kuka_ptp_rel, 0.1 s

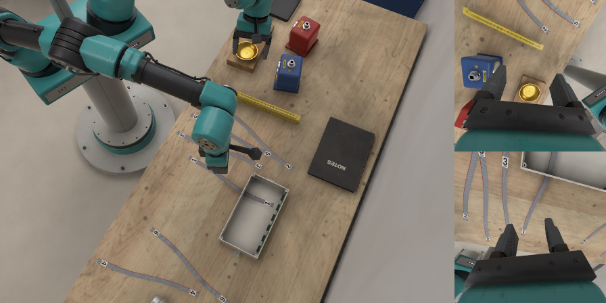R joints -27 66 47 -17 72 -15, 784 62 128, 6 7 -100, 74 -68 0, 50. L joints 4 19 106 -2 41 -56, 580 338 172, 24 -30 -92, -77 -64 1, 80. Camera 1109 -176 1144, -30 24 -92, 63 78 0

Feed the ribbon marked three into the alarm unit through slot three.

R: PTP_REL {A1 -0.22, A2 -1.22, A3 2.14, A4 0.61, A5 -0.13, A6 -9.28}
